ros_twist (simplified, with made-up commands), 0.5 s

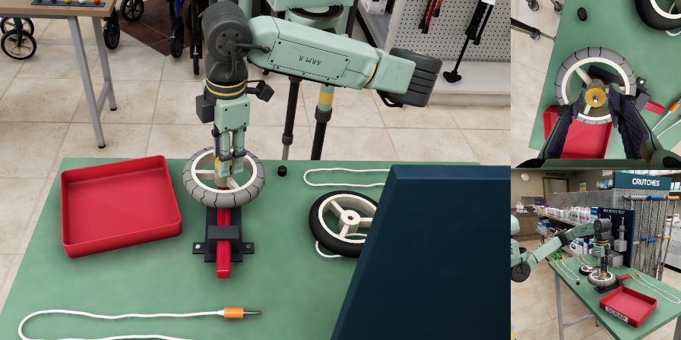R 568 -296 121, 0 0 -100, 99 16 0, 42. Camera 1174 -445 670, -69 24 -68, 28 96 6

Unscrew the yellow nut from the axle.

twist: {linear: {x: 0.000, y: 0.000, z: 0.000}, angular: {x: 0.00, y: 0.00, z: -0.01}}
gripper: {position: 0.030}
